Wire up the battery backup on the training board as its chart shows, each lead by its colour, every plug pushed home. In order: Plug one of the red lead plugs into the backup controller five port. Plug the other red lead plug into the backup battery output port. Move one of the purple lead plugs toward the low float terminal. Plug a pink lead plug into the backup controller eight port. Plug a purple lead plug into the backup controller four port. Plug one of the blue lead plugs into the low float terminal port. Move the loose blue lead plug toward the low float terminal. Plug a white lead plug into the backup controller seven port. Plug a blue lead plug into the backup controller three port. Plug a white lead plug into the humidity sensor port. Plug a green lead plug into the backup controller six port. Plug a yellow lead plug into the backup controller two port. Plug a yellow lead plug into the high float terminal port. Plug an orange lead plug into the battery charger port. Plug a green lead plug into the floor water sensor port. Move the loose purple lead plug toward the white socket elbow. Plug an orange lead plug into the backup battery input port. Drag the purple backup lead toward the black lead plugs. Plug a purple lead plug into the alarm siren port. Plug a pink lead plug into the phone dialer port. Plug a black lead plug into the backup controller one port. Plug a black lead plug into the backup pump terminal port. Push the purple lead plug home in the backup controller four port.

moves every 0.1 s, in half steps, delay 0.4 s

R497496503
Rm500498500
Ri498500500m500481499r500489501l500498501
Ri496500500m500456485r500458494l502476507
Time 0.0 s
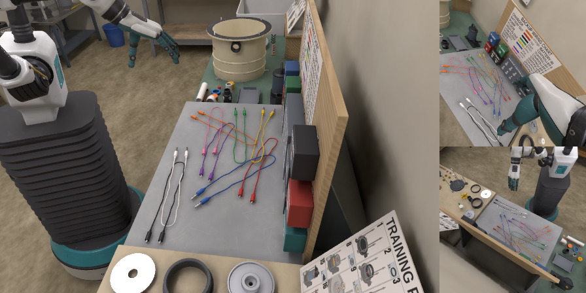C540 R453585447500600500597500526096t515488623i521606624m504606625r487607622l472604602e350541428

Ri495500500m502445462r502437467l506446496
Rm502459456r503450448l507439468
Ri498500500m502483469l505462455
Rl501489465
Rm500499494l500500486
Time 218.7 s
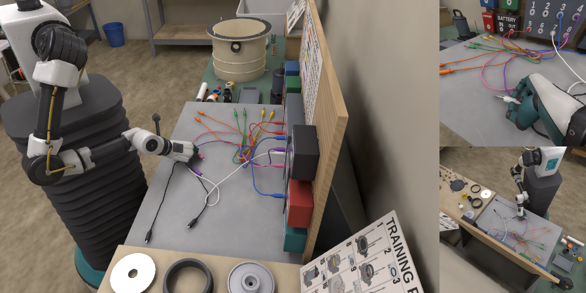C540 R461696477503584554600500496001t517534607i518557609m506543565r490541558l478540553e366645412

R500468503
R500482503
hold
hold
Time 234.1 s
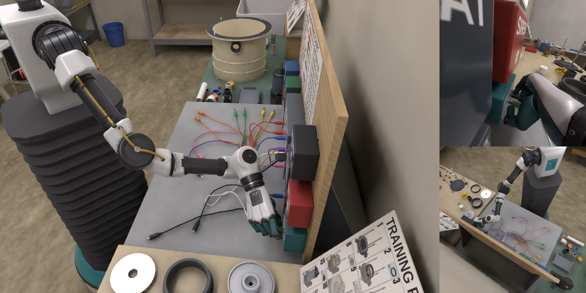C540 R536682373547583470486474405015t517526606i517569608m506543574r490540566l478539560e437634410

R465494504
R468494504
hold
R495496503
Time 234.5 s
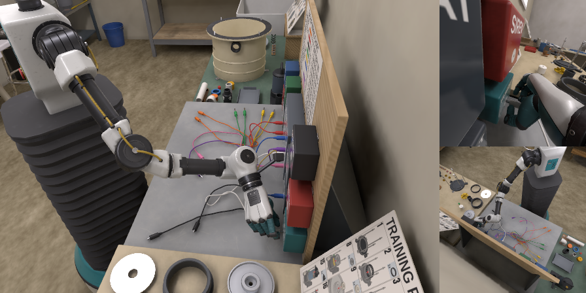C540 R533682373547583470486474405014t517526607i517568608m506543574r490540566l478539560e435634408

hold
hold
R504500501
R509506502
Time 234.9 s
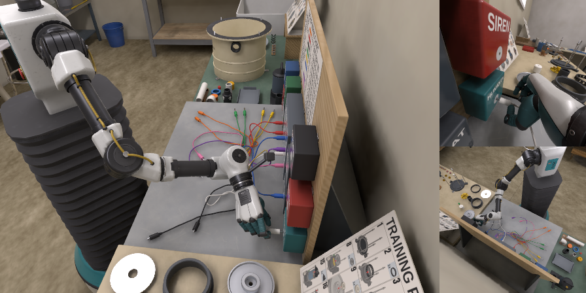C540 R528681374547583470486474405014t517527606i517568608m506543574r490540566l478539560e430632402

R510512504
R506514502
R503512500
R500506500
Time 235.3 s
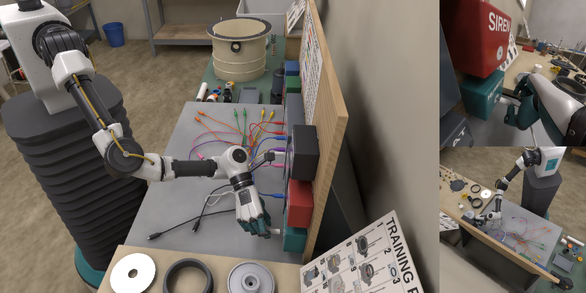C540 R528682374547583470486474405014t517527606i517568608m506543574r490540566l478539560e431633403

R497502500
hold
hold
hold
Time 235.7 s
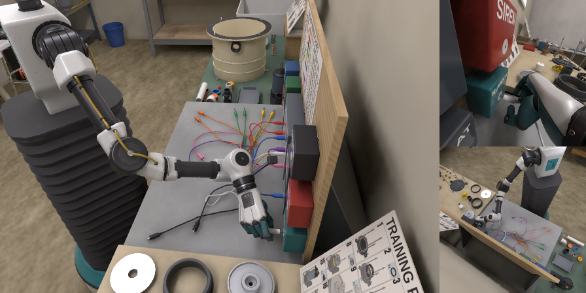C540 R530685374547583470486474405014t517527606i517568608m506543574r490540566l478539560e432635407

Rt501504500i501495500
hold
Ri500495500
Rt500502500i500495500
Ri500495500
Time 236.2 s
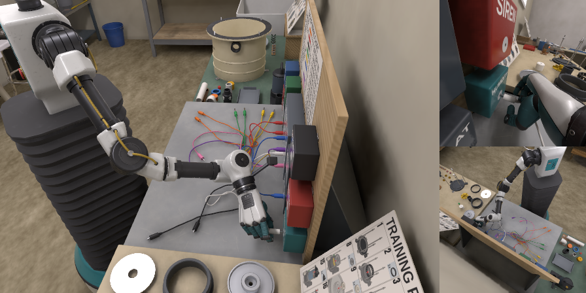C540 R530685374547583470486474405014t517527606i517568608m506543574r490540566l478539560e432635407

Rt500502500i501495500
Rt500503500i501494500
Rt500504500i500499499
Rt500503498i500495497
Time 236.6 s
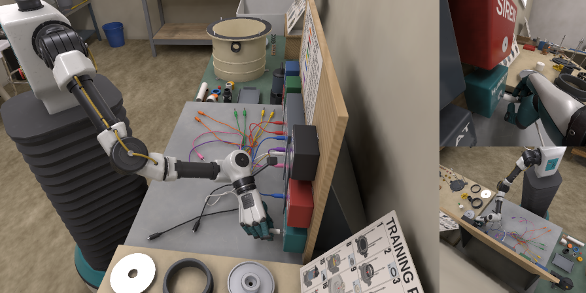C540 R530685374547583470486474405006t518531606i518561608m506543574r490540566l478539560e432635407

Rt501511494i502488493m500500498r500500498l501501498
Rt502518489i504481488m500500497r500500497
Rt502520488i504480487m500500497r500500497l501500497
Rm500500497r500500497l501500497
Rm500500497r500500497
Ri504481487m500500497r500500497l500500498
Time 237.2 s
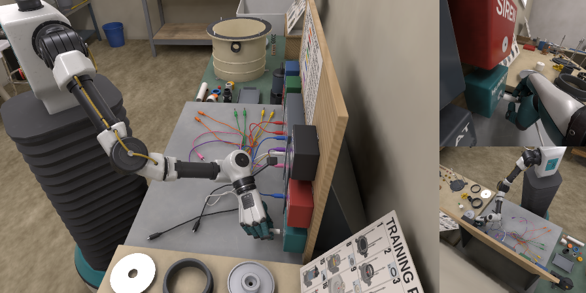C540 R530686373547583470486474405002t518534606i518557608m506543573r490540566l479539559e432635407

Rm500500497r500500497l500500498
hold
Rt502520488m500500497r500501497l500501498
R502496501
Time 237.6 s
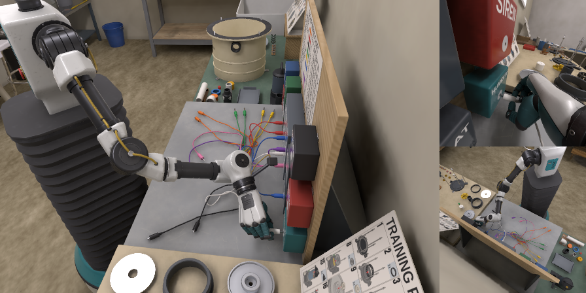C540 R530686373546583470486474405000t518535605i519557608m506544569r490540562l479540556e432635407

R507494501m500500497l500501498
R511492502
R516492503t503519489m500501498r500501499l500501499
R521494503
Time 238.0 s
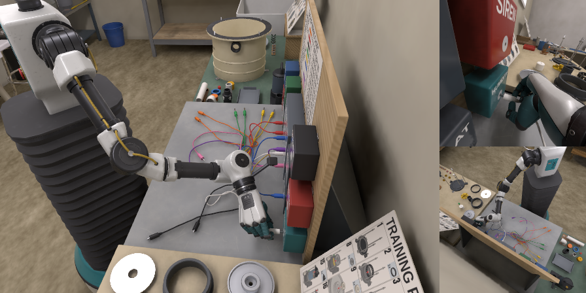C540 R530686374547583470486474405000t518535606i519557608m506544565r490541558l479540553e432635407

R524494503
R527492502r499501499
R524494503
R520494502
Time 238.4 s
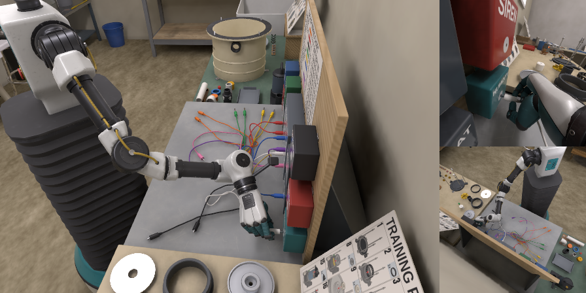C540 R530686373546583470485474405000t516535605i519557608m506544563r490541557l478541551e433635408

hold
R516492503
hold
hold
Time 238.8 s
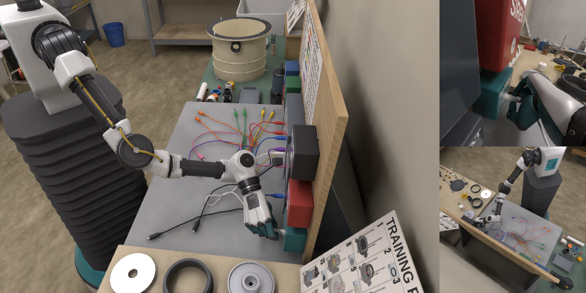C540 R533686373546583470485474405000t516536605i518557608m506545562r490542556l478542551e436636411

R506494502t502511495i502488494
R496496502500500500500t500501500i500498500
R493496502t500498500i500501500
R493496502t500496501i500503499
R492494501t499490500i499509499m500499502r500499502l500499501
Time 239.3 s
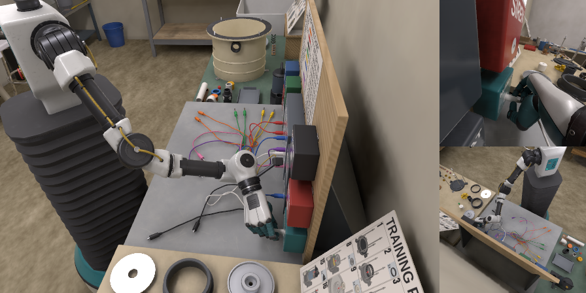C540 R533686373546583470485474405000t516536604i518557608m506545562r490542556l478542551e437636412

R487488502t498479505i497523500m500499506r500499504l500500503
R481472507500498500500t498482506i497523505m500500507l500499503
R474458514501494498500t499488505i498513505m500500506r500499506l501498506
R472446532503486500500t500496503m500500506
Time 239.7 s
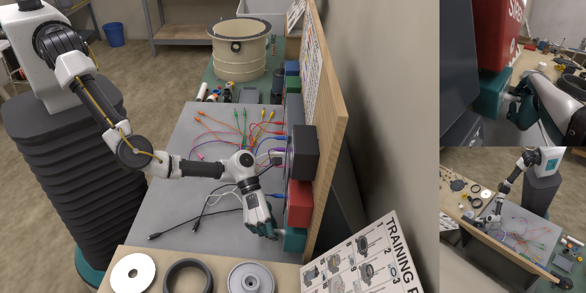C540 R533686373547583470485474405004t516533605i518560608m506545562r490542556l478542551e435635410

R472440553504480501500r500499505l500500503
R477438581505472504500m500500503r500500502l500500502
R484440603506468505500t501500500r500500502
R489448618509464505500
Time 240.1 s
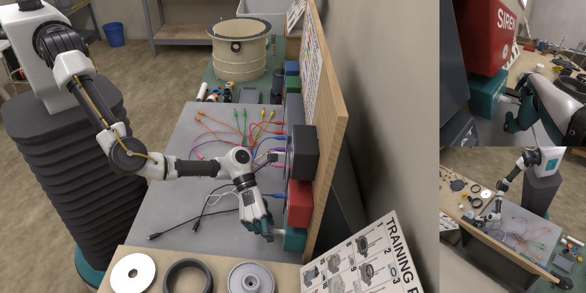C540 R530681374547583471487474404035t514513611i515583612m506544569r490541561l478540555e431633403

R494456622509464505500
R497466628509462505500
R498472629509464502500
R497478631509464502500
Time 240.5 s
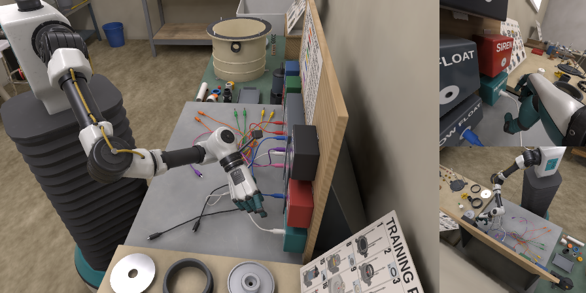C540 R525670389550585482504477403036t514512613i515583613m506544574r490540565l478539559e427622390

R496480632509462502500
R496484629509460502500
R494488628510460501500
R491490631511458502500
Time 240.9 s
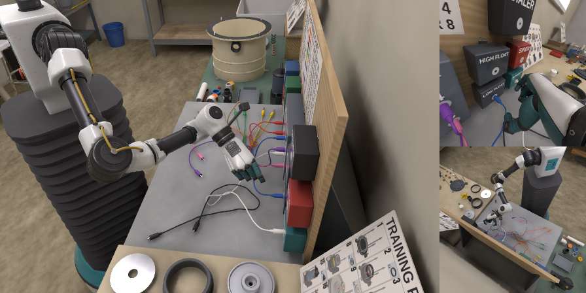C540 R524663415550587500529483406036t515512612i515583613m506544574r490540566l478539559e426625392

R491494631511458502500
R490498630510458501500
R490502630509456502500
R493506629509456502500
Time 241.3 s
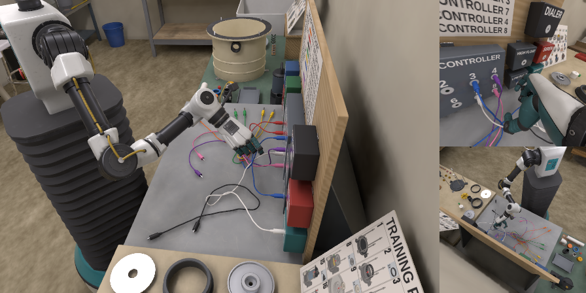C540 R522660442546587518554489416036t515512612i515583613m506544574r490540566l478539559e423641408

R496508629507458501500
R497512628507460501500
R498516629506460502500
R502524625504460501500
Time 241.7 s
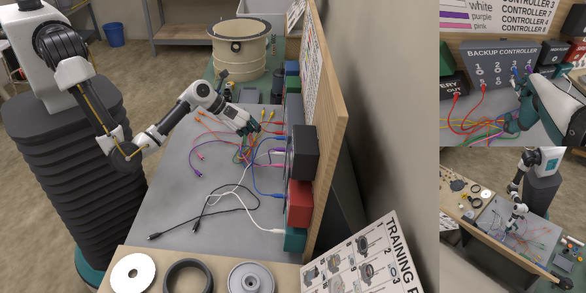C540 R520660469536586537576496436036t515512612i515583613m506544574r490540566l478539559e420651428

R505532624503460500500
R509544617502460501500
R511556611500462500500
R512568593500470500500
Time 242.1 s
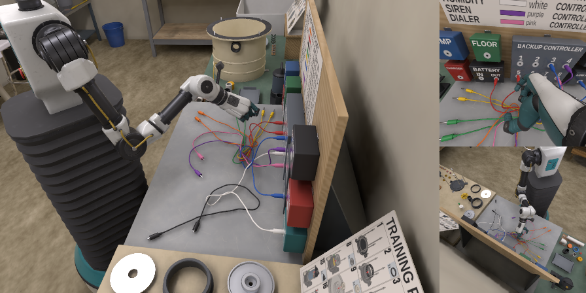C540 R519663496522584549592499460036t515512612i515583613m506544574r490540566l478539559e419655449

R509574575500480500500
R504564546498490499500
R502548525
R499526507
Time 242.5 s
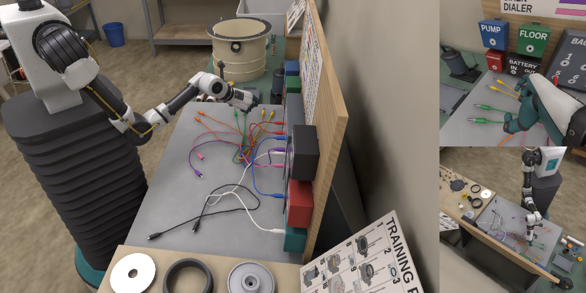C540 R520672521507584554599500487036t515512612i515583613m506544574r490540566l478539559e421653465

hold
hold
hold
hold
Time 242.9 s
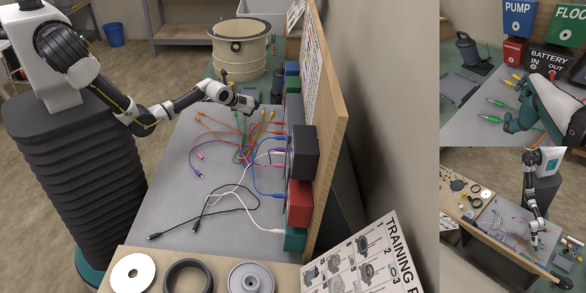C540 R521685532502585553600500497036t515512612i515583613m506544574r490540566l478539559e423651472

hold
R498498499
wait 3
R498498506t502511494i502488494
R498502514
R499506523t502509495i502490496
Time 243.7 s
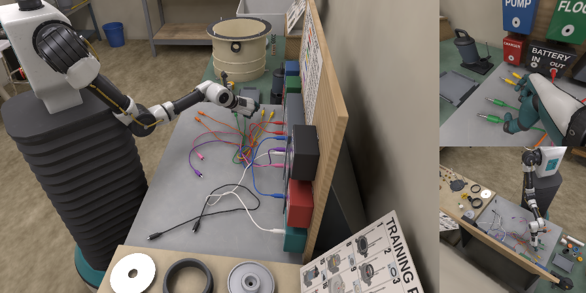C540 R522687532502584554600500497036t515512612i515583613m506544574r490540566l478539559e423651472

R499510523t501502498i501495499
R498514520
R498516520t499500500i500498500
R498518520t500503500
R498520520l501500500
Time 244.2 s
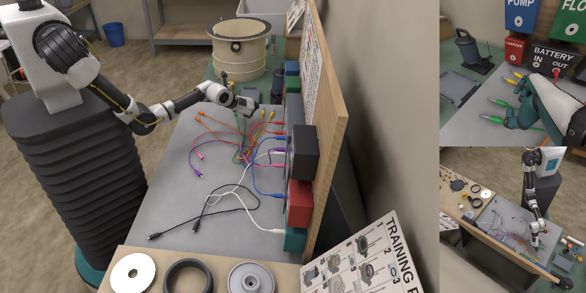C540 R522688535502584554600500497020t517522607i517571608m506544574r490540566l478539559e423650474

R502520513t500503499i500496499m500500499r500500499
R507514504500502500500t500502500i499500500m500500501r501500500
R510508498t500503499i500497499m500500499r500500499
R513506498t500500501i500502501m500500501r500500501
